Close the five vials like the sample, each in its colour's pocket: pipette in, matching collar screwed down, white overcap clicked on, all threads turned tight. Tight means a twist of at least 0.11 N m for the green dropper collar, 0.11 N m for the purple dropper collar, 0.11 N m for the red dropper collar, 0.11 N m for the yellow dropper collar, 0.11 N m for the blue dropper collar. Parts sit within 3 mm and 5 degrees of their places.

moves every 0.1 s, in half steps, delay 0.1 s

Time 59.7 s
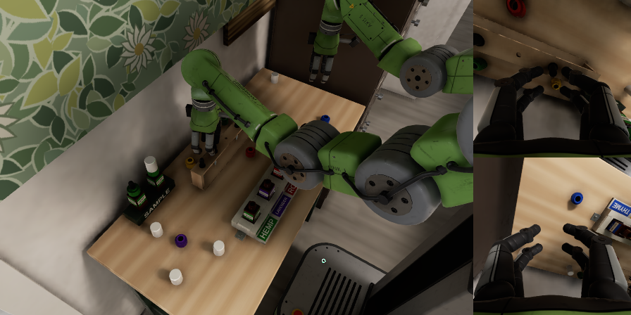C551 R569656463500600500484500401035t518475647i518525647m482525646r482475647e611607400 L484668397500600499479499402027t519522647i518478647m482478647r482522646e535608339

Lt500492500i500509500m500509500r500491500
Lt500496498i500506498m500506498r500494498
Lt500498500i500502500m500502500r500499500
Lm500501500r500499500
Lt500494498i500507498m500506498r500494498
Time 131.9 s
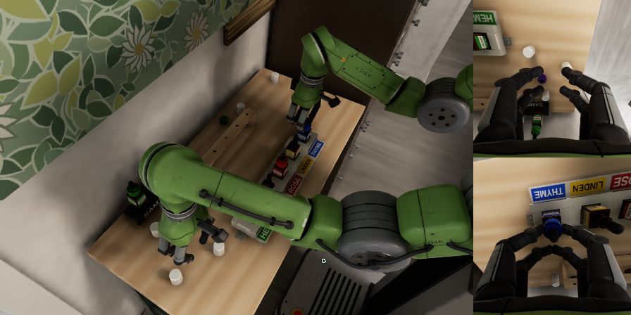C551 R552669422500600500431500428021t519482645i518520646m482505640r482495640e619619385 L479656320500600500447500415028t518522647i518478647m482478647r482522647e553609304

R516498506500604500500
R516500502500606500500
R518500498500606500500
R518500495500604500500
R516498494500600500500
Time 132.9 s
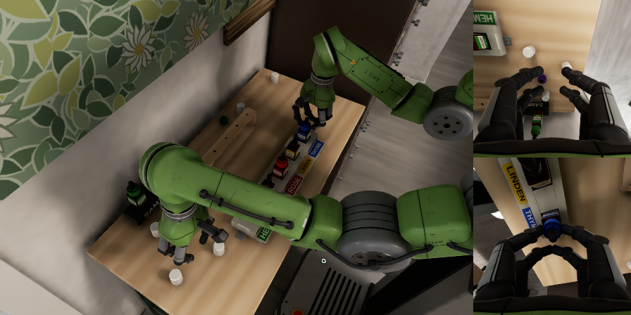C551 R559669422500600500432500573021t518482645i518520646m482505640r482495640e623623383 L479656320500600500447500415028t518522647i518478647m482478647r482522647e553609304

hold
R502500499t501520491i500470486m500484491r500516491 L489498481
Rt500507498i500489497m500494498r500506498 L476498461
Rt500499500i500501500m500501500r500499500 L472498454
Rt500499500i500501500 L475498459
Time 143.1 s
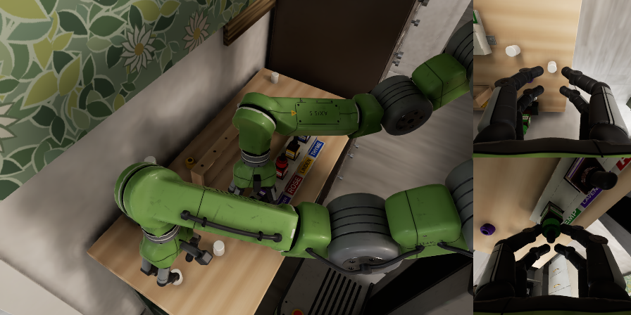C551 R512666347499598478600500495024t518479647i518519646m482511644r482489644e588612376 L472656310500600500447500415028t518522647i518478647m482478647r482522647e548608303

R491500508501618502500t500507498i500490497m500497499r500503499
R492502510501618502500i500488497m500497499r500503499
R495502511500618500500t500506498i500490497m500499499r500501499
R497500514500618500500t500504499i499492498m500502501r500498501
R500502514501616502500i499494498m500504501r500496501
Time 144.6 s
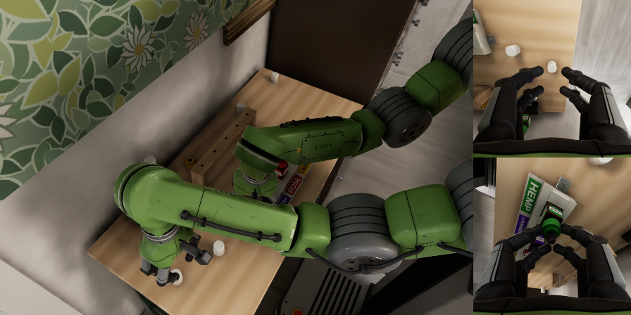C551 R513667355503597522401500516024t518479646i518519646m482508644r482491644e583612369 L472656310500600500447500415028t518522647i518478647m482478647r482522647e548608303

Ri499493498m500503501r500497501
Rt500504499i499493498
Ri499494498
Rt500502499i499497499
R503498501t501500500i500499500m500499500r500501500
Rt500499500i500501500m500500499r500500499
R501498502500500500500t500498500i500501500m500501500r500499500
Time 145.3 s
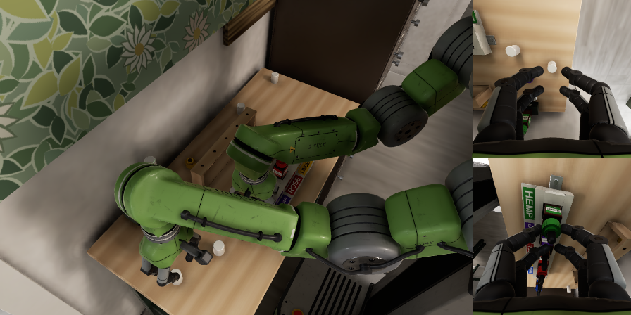C551 R514667355508597521407500536026t519479647i518520647m482511645r482489645e582611368 L472656310500600500447500415028t518522647i518478647m482478647r482522647e548608303

R503500501t500498500i500502500m500503500r500497500
R503500501t500497500i500503500m500504501r500496501
R501500502497486502500t500494500i500507500m500513501r500488501
R498500504489464502500t500496500i500505500m500513501r500488501
R496500505487434502500t500498500m500511501r500489501
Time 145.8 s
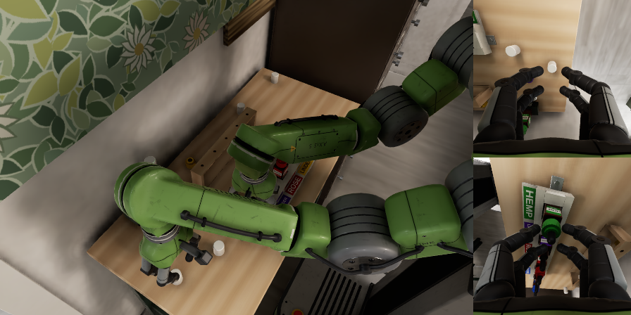C551 R514667355506598520404500529035t519473647i518525647m482518645r482482645e582612369 L472656310500600500447500415028t518522647i518478647m482478647r482522647e548608303

R491500504484406501500m500506501r500494501
R488502501484388498500r500497501
R486502497485382496500
R486500493487382492500
R489502491489382491500
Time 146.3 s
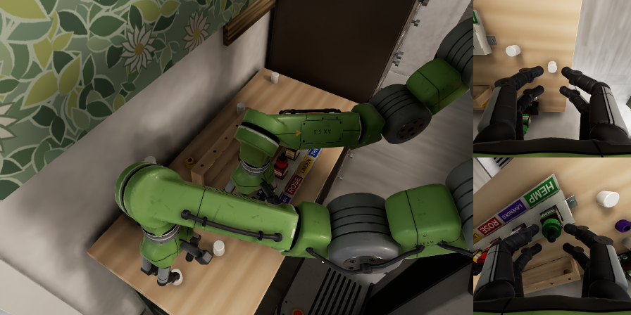C551 R510668354496600505420500441038t519472647i518527647m482526646r482474647e586614372 L472656311500600500447500415028t518522647i518478647m482478647r482522647e548608303

R491500487492380491500
R494498484497380495500
R501498483499382498500
R507498481500382500500
R511498483500382500500
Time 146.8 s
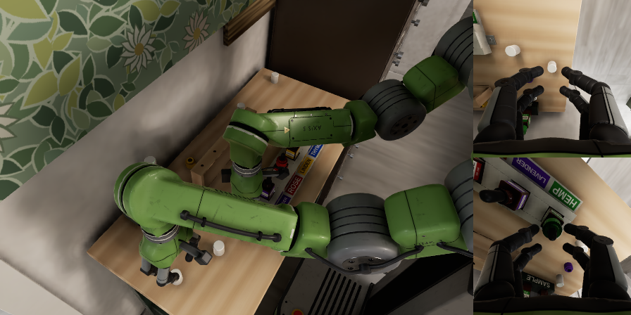C551 R508668350501600500516500401038t519472647i518527647m482526646r482473647e582610372 L472656310500600500447500415028t518522647i518478647m482478647r482522647e548608303

R513498487498382501500e507488496 Le498502501
R514498488498380501500
R518500491500380500500
R520500494500382500500
R521498498500382500500
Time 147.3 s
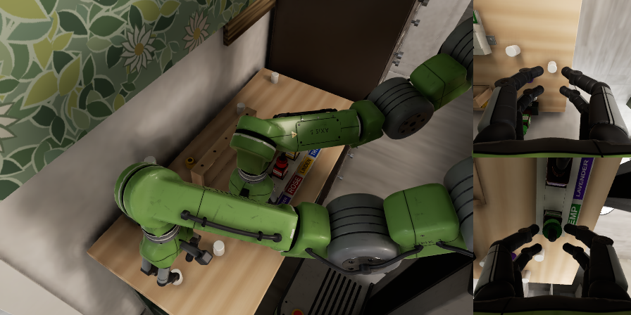C551 R511668347501600500595500469038t519473647i518527647m482526646r482473647e584608371 L472656310500600500447500415028t518522647i518478647m482478647r482522647e548608303

R520498501498382501500
R519498504498382501500
R518500509500382500500
R516500513500382500500
R513500516500380500500
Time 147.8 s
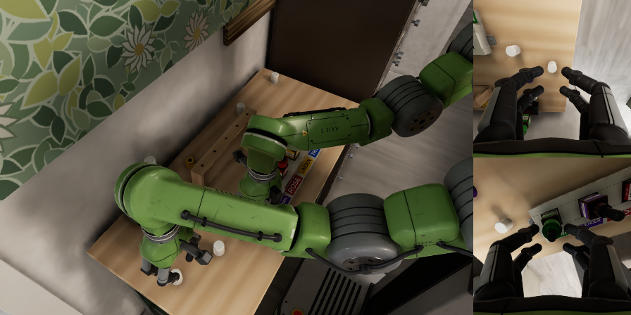C551 R516668348500600500571500570038t519473647i518527647m482526646r482473647e589608372 L472656310500600500447500415028t518522647i518478647m482478647r482522647e548608303

R509498518500380500500
R505498518500382500500
R502498518498382501500
R501498516498392501500
R497498514500412500500
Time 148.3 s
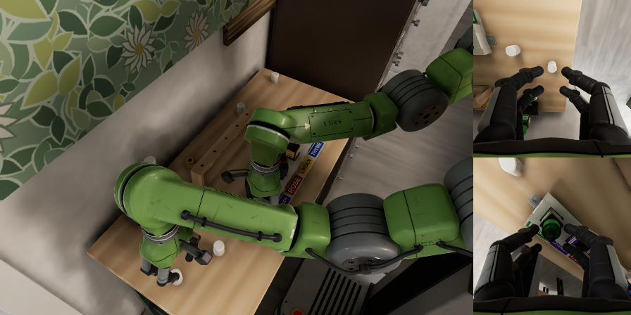C551 R517668352500600500471500596038t519473647i518527647m482526646r482473647e591606374 L472656310500600500447500415028t518522647i518478647m482478647r482522647e548608303

R498500508500442500500
R499498503500474500500
hold
R503498501
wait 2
Rt500503500i500497500m500498500r500503500
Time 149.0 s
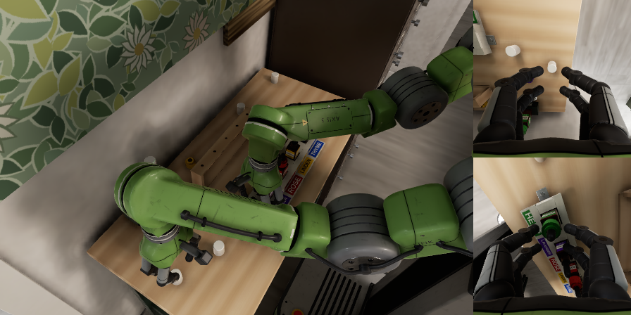C551 R516668354500600500440500580038t519473647i518527647m482526646r482473647e591605375 L472656310500600500447500415028t518522647i518478647m482478647r482522647e548608303

R504498499t500506500i500495500m500495500r500505500
Ri500495500r500505500
Rt500506500i500495500m500495500r500505500
Rt500505500i500495500m500495500r500505500
R503500501500504500500t500502499i500497499m500498499r500502499
R504500499500524500500t500507497i500489496m500491497r500510497
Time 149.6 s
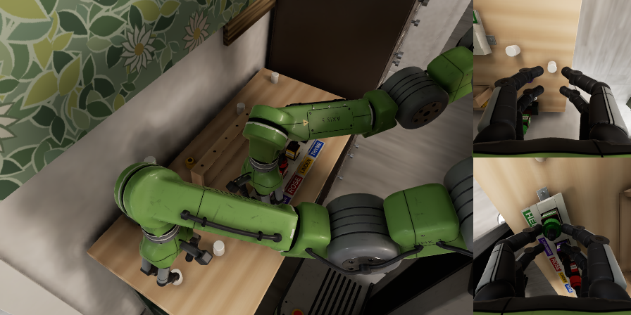C551 R516668354500600500440500580026t519480647i518521647m482520646r482480647e591605375 L472656310500600500447500415028t518522647i518478647m482478647r482522647e548608303

R507500496500550500500t500513494i500481492m500484493r500517493
R507500488501578502500t500516494i500478491m500481492r500520492
R506498484501600502500t500517494i500477491m500485494r500515493
R503498483500612500500r500508497
R499498484500614500500i500478492m500493498
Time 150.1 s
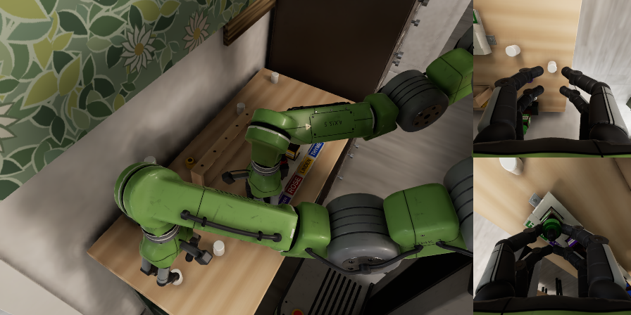C551 R517668351500600500490500599022t519481646i518519646m482506641r482495641e592606374 L472656310500600500447500415028t518522647i518478647m482478647r482522647e548608303

R496498486500614500500t500514495i500479492m500495498r500505498
R494500487500612500500t500512496i500482494m500497499r500503499
R491500489500614500500t500511497i500484495m500499500r500501500
R489500491500614500500t500510496i500486495m500500501r500499500
R487500494500614500500t500509497i500487496m500502501r500499501
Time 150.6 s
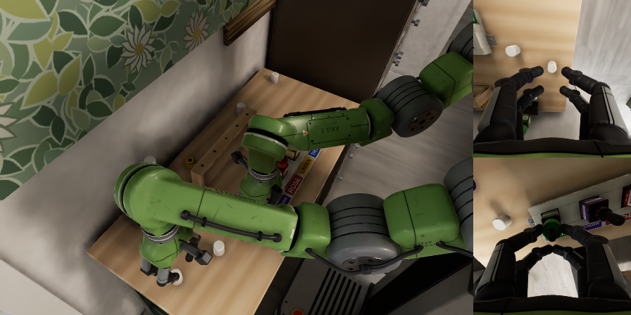C551 R515668347500600500581500559023t519481647i518520646m482507642r482494642e589608372 L472656310500600500447500415028t518522647i518478647m482478647r482522647e548608303

R486500497500612500500t500507497i500489496m500503501r500497501
R485500503500612500500t500507498i500491497m500504501r500497501
R487500506500614500500t500506498r500496501
R487498509500614500500t500507498i500490497m500501501r500499501
R489498512500614500500t500509497i500488496m500498499r500502499
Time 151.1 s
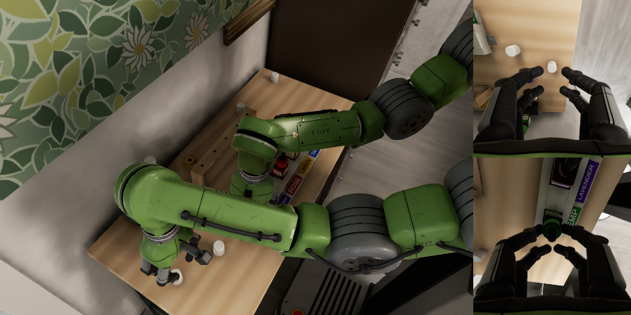C551 R511668347500600500592500460024t518480647i518520646m482510643r482490643e585609371 L472656310500600500447500415028t518522647i518478647m482478647r482522647e548608303

R493500514500614500500t500510497i500486496m500496499r500504499
R496500515502612499500
R498500516502612499500t500509497i500487496m500499500r500501500
R502500518501614502500t500508497i500488496m500501500r500499500
R505498518501614502500t500507498i500490497m500503501r500497501
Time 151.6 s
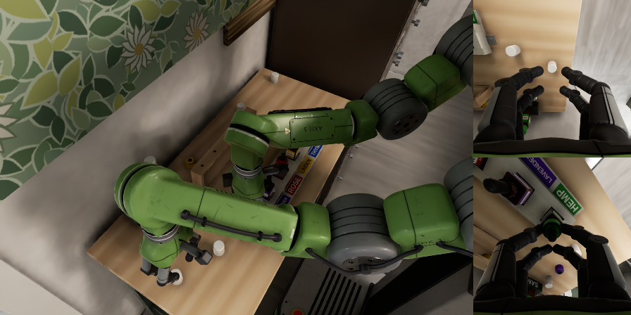C551 R508669350501600500511500401023t518481647i518520647m482508643r482493643e582610372 L472656310500600500447500415028t518522647i518478647m482478647r482522647e548608303

R509500518500612500500t500506498i500491497m500504501r500496501
R513500516500612500500
R516500513500614500500i500492497m500503501
R517500511500614500500i500490497m500501500
R519500507500612500500t500508497i500488496m500498499r500502499
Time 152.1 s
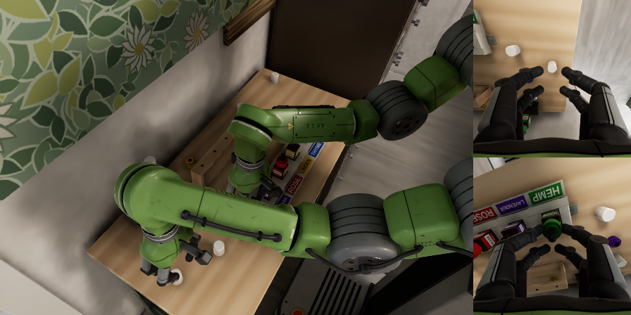C551 R510669355500600500420500440024t518481647i518520647m482512644r482489644e585613374 L472656310500600500447500415028t518522647i518478647m482478647r482522647e548608303

R519498504500614500500t500509497i499486496m500496499r500504499
R519498499500606500500i499486495m500495498r500505498
R512500499500566500500t500510497i499485495
R506498501500524500500t500509497i499487496m500499500r500501500
R503498501t500508497i499488496m500501500r500499500
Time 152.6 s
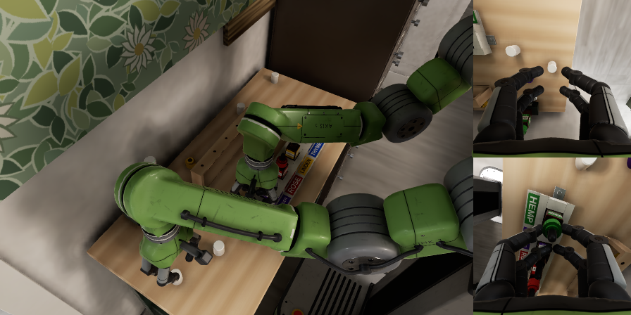C551 R514669355500600499404500526023t518481647i518520646m482508642r482493642e589615375 L472656310500600500447500415028t518522647i518478647m482478647r482522647e548608303

Ri499489496m500502501r500498501
Rt500505499i499492498
Rt500502499i500497499m500500501r500500501
R503496501t500499500i500501500m500499500r500501500
Rt500499500m500500499r500500499
R503498501t500498500i500502500m500502500r500498500
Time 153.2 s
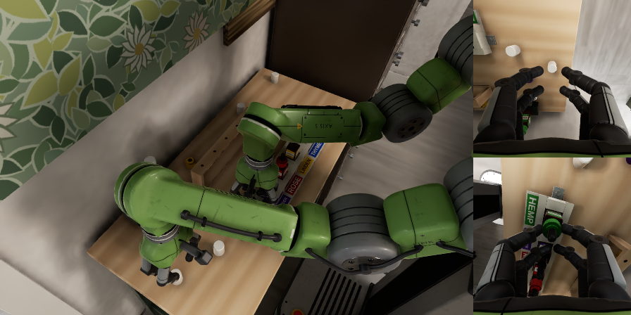C551 R514669355500600500404500528025t518480647i518521647m482509643r482492643e589615375 L472656310500600500447500415028t518522647i518478647m482478647r482522647e548608303

R503500501t500498500i500502500m500503500r500497500
R503500501500496500500t500495500i500505500m500509501r500491501
R498500501500476500500t500495500i500505500m500513503r500486503
R494500502500450500500m500513503r500486503
R488498501500418500500m500510503
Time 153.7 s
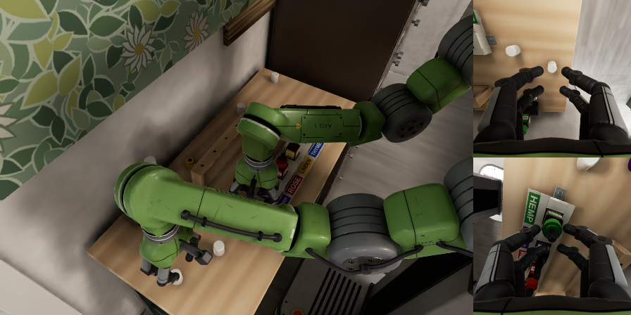C551 R514669355500600500401500516036t518474647i518526647m482518645r482482645e588615375 L472656310500600500447500415028t518522647i518478647m482478647r482522647e548608303

R487498499501394502500m500506501r500494501
R487498494498384501500
R487500492500382500500m500502500
R488496489500382500500
R493498486500382500500
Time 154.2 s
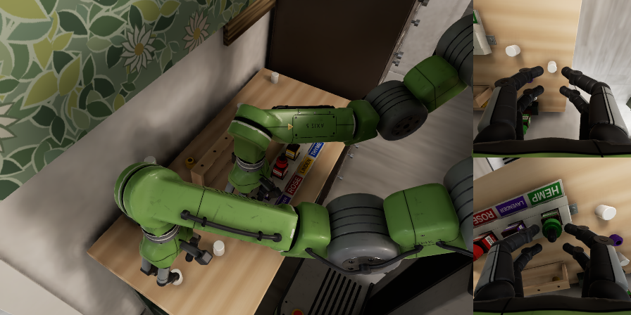C551 R510669354500600500432500426038t518473647i518527647m482526646r482474646e585612374 L472656310500600500447500415028t518522647i518478647m482478647r482522647e548608303

R496498483498382501500r500499500
R501498483498380501500
R505500482500382500500
R508498483500382500500
R512498485500382500500
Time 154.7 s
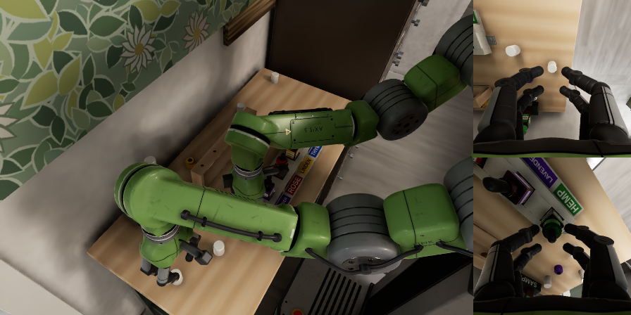C551 R509669349501600500534500406038t518473647i518527647m482527646r482473646e583610372 L472656310500600500447500415028t518522647i518478647m482478647r482522647e548608303

R516498487498380501500
R517498489498380501500
R519500492500384500500
R518500498500402500500
R514500500500426500500
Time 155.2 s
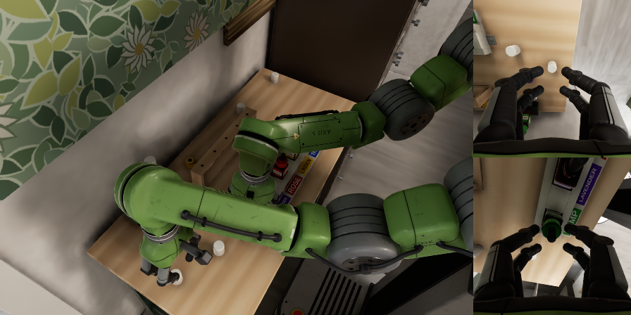C551 R512669346500600500599500485038t518473647i518527647m482527646r482473646e585609371 L472656310500600500447500415028t518522647i518478647m482478647r482522647e548608303

R508498502500458500500
hold
hold
hold
R502496499t500506500i500494500m500495500r500505500
R503496498t500512500i500488500m500489500r500510500
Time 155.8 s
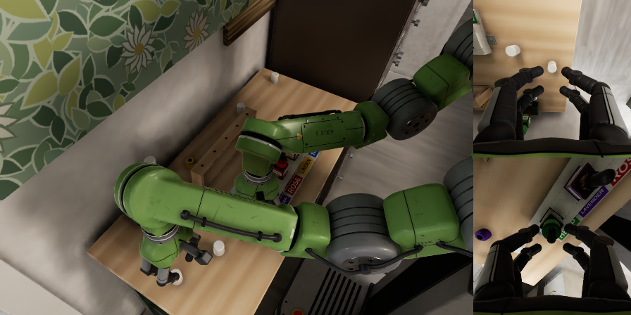C551 R513669347500600500599499511038t518473647i518527647m482527646r482473646e587609371 L472656310500600500447500415028t518522647i518478647m482478647r482522647e548608303

Rt500512500i500488500m500488500r500511500
Rt500506499i500494499m500495500r500506500
R503500501t500500499i500500499m500495500r500504500
R503502501500504500500t500509497i500489496m500494498r500506498
R498502501500524500500t500519493i500475490m500480491r500519492
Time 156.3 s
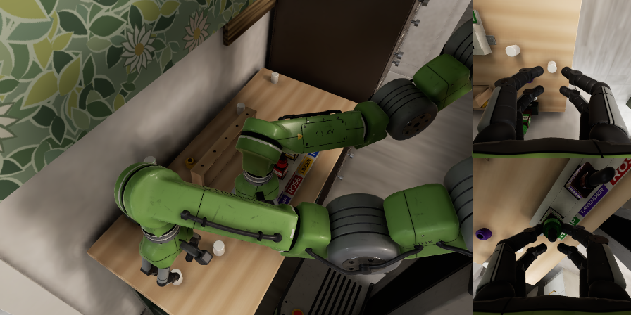C551 R513669346500600501599500510026t518480647i518522647m482516647r482483646e586609371 L472656310500600500447500415028t518522647i518478647m482478647r482522647e548608303

R496500501500550500500t500528488i500463482m500470483r500530484
R492500503500574500500t500529485i500460479m500471482r500529483
R491500504500590500500t500527487i500463481m500480488r500520488
R490500507500596500500t500525488i500466483m500483490r500517490
R491498508500598500500t500523490i500467485m500484492r500516492
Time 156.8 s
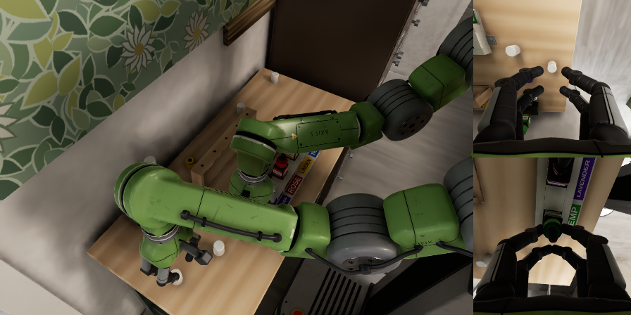C551 R511669347501600500588500453022t518482647i518520647m482504642r482494642e584609371 L472656310500600500447500415028t518522647i518478647m482478647r482522647e548608303

R493498512500598500500t501522490i500468485m500485492r500515492
R494500513501598502500i500469487m500486493r500514493
R496500515501598502500t500521491i500470487r500513493
R500500514500598500500m500487493
R503500515500598500500t500520491i500471487
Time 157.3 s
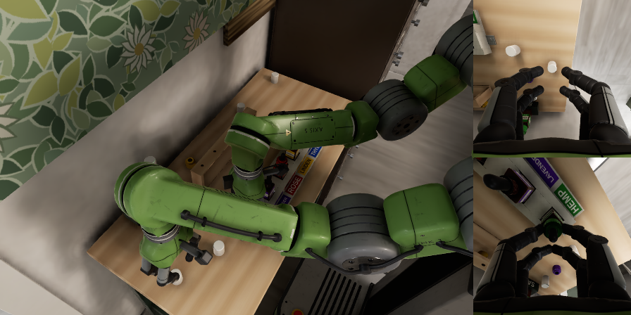C551 R508669350500600500518500402022t518482647i518520647m482505642r482494642e583610371 L472656310500600500447500415028t518522647i518478647m482478647r482522647e548608303

R503498515500596500500t500520492m500488494r500512494
R505500511500580500500
R506500508501560502500 L503498501
R505498504501534502500
R504498502500514500500t501520492i500473489m500489495r500511495
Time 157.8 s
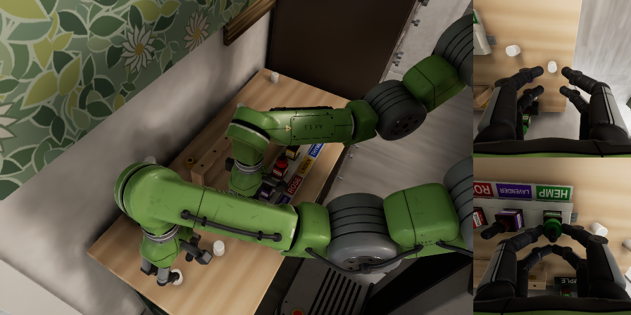C551 R509669353500600500450500413022t517482647i518520647m482505642r482494642e583612373 L472656311500600500447500415028t518522647i518478647m482478647r482522647e548608303

R503500501r500510495
Rt502519492i500474489m500490495
R503498501500504500500t502518492r500509495
R504498502500518500500i499475490m500491496
R505500504499530503500t501518493i499475490r500509496
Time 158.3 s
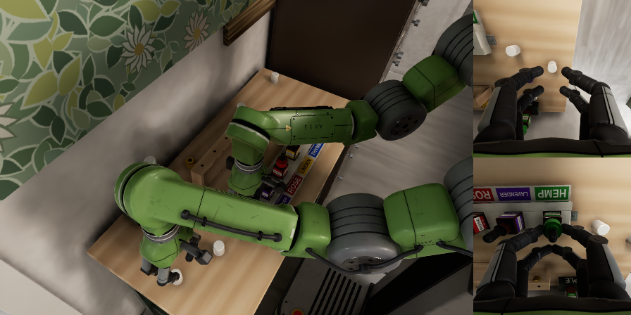C551 R509669353501600500446500416022t518482647i518520647m482505642r482494642e583612373 L472656311500600500447500415028t518522647i518478647m482478647r482522647e548608303

R504500502499522503500i499475490
R503498501500510500500i499474489m500490495r500510495
Ri499474490
hold
R503498501500504500500i499475490m500491495r500509495
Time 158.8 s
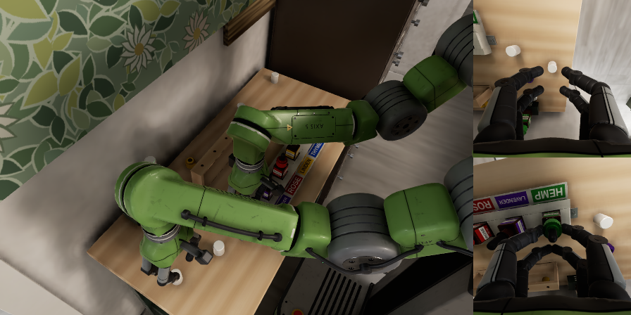C551 R509669354500600500436500423022t517482647i518520647m482505642r482494642e584612373 L472656311500600500447500415028t518522647i518478647m482478647r482522647e548608303

R504498502500518500500i499476491r500509496
R505500504500530500500i499476491m500492496
R505500504498524501500i499476491r500508496
Ri498476490
R503498501501504502500t502517493i498476490
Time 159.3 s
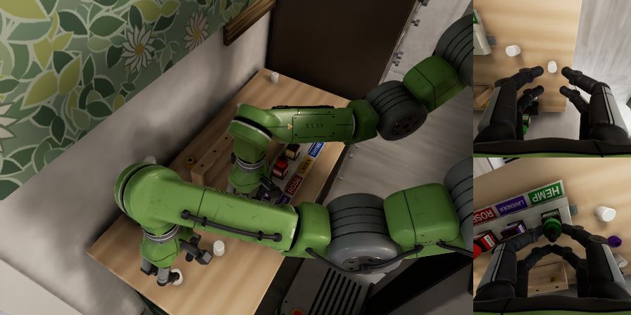C551 R510669354500600499426500433022t517482647i518520647m482505642r482493643e584613374 L472656311500600500447500415028t518522647i518478647m482478647r482522647e548608303

Ri498476490
Ri498476490
Rt501513495i498482493m500494497r500506497 L502500503t500502500i500497500m500498500r500503500
R503500501t501505498i499494498m500498499r500502499 L499512517500498500500t500507500i500493500m500493500r500507500
R503502501t500499500i500501500m500501500r500499500 L494528535500494500500i500493500r500507500
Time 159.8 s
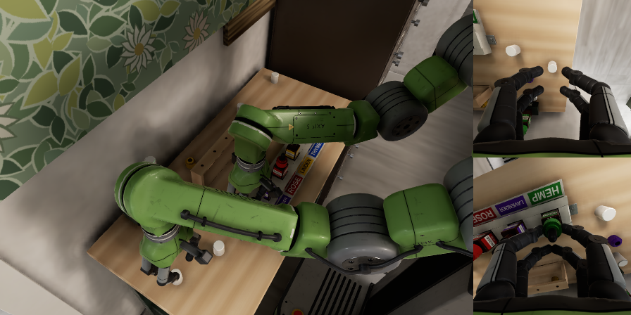C551 R510669354500600500426500433022t517482647i518520647m482505642r482493643e585613374 L472656311500600500447500415030t518523647i518477647m482477647r482523647e548608303

Rt500499500i500501500m500501500r500499500 L487548557500490500500
R503500501t500498500i500502500m500502500r500498500 L481564575498486501500
R502498499t500498500i500502500m500502500r500498500 L479572584498484501500
R503492501t501495500i500505500m500508501r500492501 L482568582501484502500
R504470502t501489499i500509500m500518503r500484503 L487554567501488502500
